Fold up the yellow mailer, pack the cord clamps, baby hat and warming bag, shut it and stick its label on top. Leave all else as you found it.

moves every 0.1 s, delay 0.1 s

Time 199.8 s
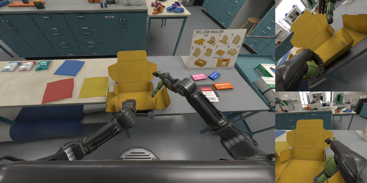C553 R523622351439579510513497599096t515464606i521630607m504630608r487631605l470624585e596609267 L492645320500600509502509400000t516458622i521444624m505445624r487446621l473446609e429624258 E500554

L499505510
hold
hold
hold
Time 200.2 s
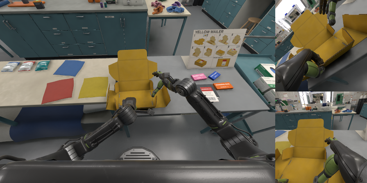C553 R523622351439579510513497599096t515464606i521630607m504630608r487631605l470624585e596609267 L492645323500600508502508400000t516458622i521445624m505445624r487446621l473446609e429623259 E500554

L500501500496500500500t503469482i498518492m500508497r501503499
L501497499493500500500t504467480i498519491
L501496500492501500500t504466480i500521490m500510496
L500496500491501500500
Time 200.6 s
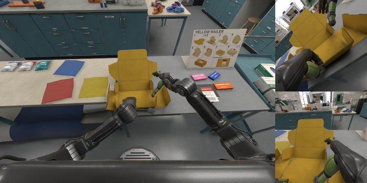C554 R523622351439579510513497599096t515464606i521630607m504630608r487631605l470624585e596609266 L492644322500600502502502400000t516457622i521444625m504444624r488446621l473446609e431623260 E500554

L499497499490502500500
L499498500490502500500
L500498501490502500500
L500499501491501500500e502494516
